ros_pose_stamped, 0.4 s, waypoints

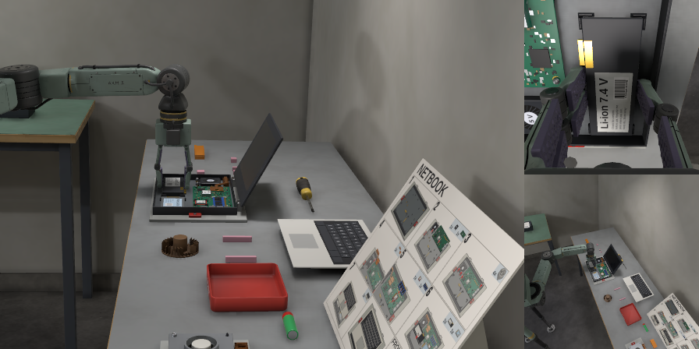R 730 297 33, 1 0 -100, -100 -1 -1, 51. Base. Camera 753 -1582 592, 10 96 -28, 100 -9 4
pose: {position: {x: 0.7297, y: 0.2974, z: 0.0327}, orientation: {x: -0.709, y: 0.705, z: -0.003, w: 0.003}}
gripper: {position: 0.0512}
base: {forward: 0.0000, left: 0.0000, turn_left: 0.000}

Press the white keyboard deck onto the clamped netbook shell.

pose: {position: {x: 0.7301, y: 0.2971, z: 0.0388}, orientation: {x: -0.709, y: 0.705, z: -0.003, w: 0.003}}
gripper: {position: 0.0643}
base: {forward: 0.0001, left: 0.0000, turn_left: 0.000}
